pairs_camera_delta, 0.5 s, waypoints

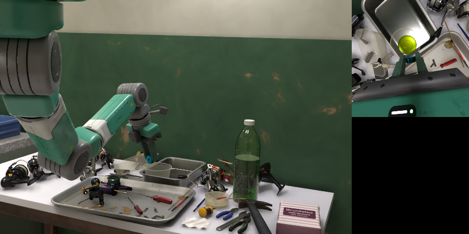R -80 128 1453, 23 88 42, 68 16 -71, 27. Camera 1236, 3 -98 -17

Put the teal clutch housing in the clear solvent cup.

position x=+6 y=-1 z=+19 rotation rx=-1.3 ry=-8.3 rz=-1.1 grip=-27
